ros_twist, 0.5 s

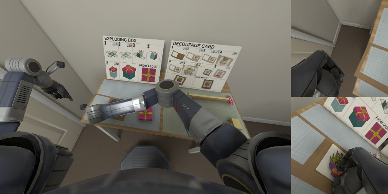R 381 188 9, 0 0 -100, 97 -24 0, 20, tips 16 22 107, 17 71 107, 6 44 74, -10 40 66, -22 39 60. L 408 441 101, -37 -38 -85, -60 -60 53, 0, tips 21 -44 80, 17 -47 124, 6 -44 74, -10 -40 66, -22 -38 60. Base. Head 0 56. Camera 104 3 580, 56 0 -83, 0 -100 0

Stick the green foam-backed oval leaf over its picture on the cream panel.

right_twist: {linear: {x: -0.039, y: 0.012, z: 0.008}, angular: {x: 0.08, y: 0.31, z: -0.05}}
right_gripper: {position: 0.020}
right_thumb: {thumb_x: 0.000, thumb_y: 0.000, thumb_z: 0.000}
right_index: {index_x: 0.000, index_y: 0.000, index_z: 0.000}
right_middle: {middle_x: 0.000, middle_y: 0.000, middle_z: 0.000}
right_ring: {ring_x: 0.000, ring_y: 0.000, ring_z: 0.000}
right_little: {little_x: 0.000, little_y: 0.000, little_z: 0.000}
left_twist: {linear: {x: 0.000, y: 0.000, z: 0.000}, angular: {x: 0.00, y: 0.00, z: 0.00}}
left_gripper: {position: 0.000}
left_thumb: {thumb_x: 0.000, thumb_y: 0.000, thumb_z: 0.000}
left_index: {index_x: 0.000, index_y: 0.000, index_z: 0.000}
left_middle: {middle_x: 0.000, middle_y: 0.000, middle_z: 0.000}
left_ring: {ring_x: 0.000, ring_y: 0.000, ring_z: 0.000}
left_little: {little_x: 0.000, little_y: 0.000, little_z: 0.000}
cmd_vel: {linear: {x: 0.000, y: 0.000}, angular: {z: 0.000}}
head: {pan: 0.00, tilt: 0.00}
